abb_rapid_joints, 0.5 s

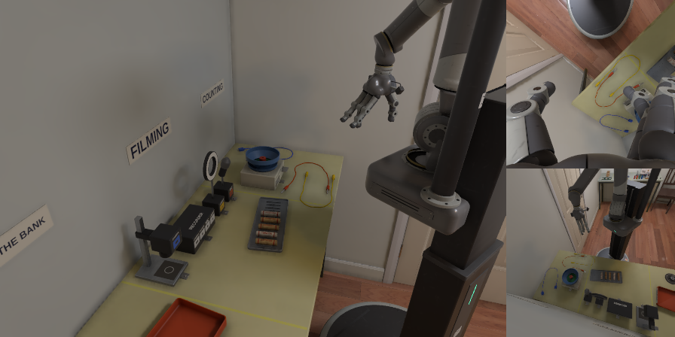R joints -28 -5 -55 133 -21 58 -113, 369 -164 331, 1 0 -100, 26 97 0, 126, tips 0 -77 176, 30 121 161, 0 72 178, -30 121 161. Torso joints 855. Base. Camera -378 960 834, 70 -52 -49, -60 -80 -1
MoveAbsJ [-28.5,-4.9,-54.6,132.6,-20.7,58.3,-113.3], vmax, fine, tool0;
g_MoveTo 125.9;
Set_thumb [0.0,-77.1,176.2];
Set_index [30.3,120.7,160.6];
Set_middle [0.0,72.1,178.1];
Set_ring [-30.3,120.7,160.5];
Set_torso [854.8];
Set_base [0.0,0.0,0.0];

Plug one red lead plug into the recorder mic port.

MoveAbsJ [-27.5,2.5,-52.5,133.2,-10.7,51.5,-80.0], vmax, fine, tool0;
g_MoveTo 90.4;
Set_thumb [0.0,-63.0,176.1];
Set_index [30.3,124.5,156.9];
Set_middle [0.0,48.2,177.8];
Set_ring [-30.3,124.5,156.9];
Set_base [-0.1,0.0,0.0];
